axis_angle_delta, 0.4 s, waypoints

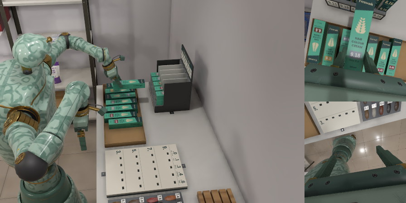R 301 -280 307, 0 0 -100, 0 -100 0, 110. L 459 344 133, 42 0 -91, 1 -100 0, 44. Base. Camera 439 -1199 1140, 11 80 -60, 99 -13 1

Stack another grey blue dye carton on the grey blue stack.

right position: 0.0 0.0 0.0; rotation: -1.00 -0.09 -0.02 0.1
left position: 3.9 7.3 1.4; rotation: 0.76 -0.56 0.33 0.5; gripper: 3.4
base: 0.0 0.0 0.0
